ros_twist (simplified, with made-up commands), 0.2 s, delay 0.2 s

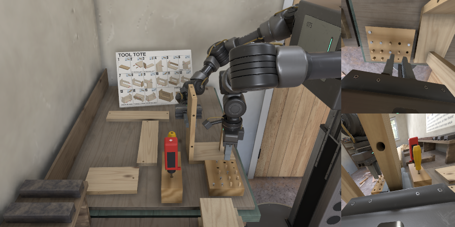R 530 -21 175, 0 100 0, 100 0 -1, 18. L 411 105 122, 0 1 -100, -21 -98 -1, 22. Base. Camera 663 853 741, -5 -86 -51, -100 6 1

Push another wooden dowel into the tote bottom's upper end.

right_twist: {linear: {x: 0.000, y: 0.000, z: 0.000}, angular: {x: 0.00, y: 0.00, z: 0.00}}
right_gripper: {position: 0.000}
left_twist: {linear: {x: 0.000, y: -0.001, z: -0.006}, angular: {x: 0.00, y: 0.00, z: 0.00}}
left_gripper: {position: 0.022}
cmd_vel: {linear: {x: 0.000, y: 0.000}, angular: {z: 0.00}}
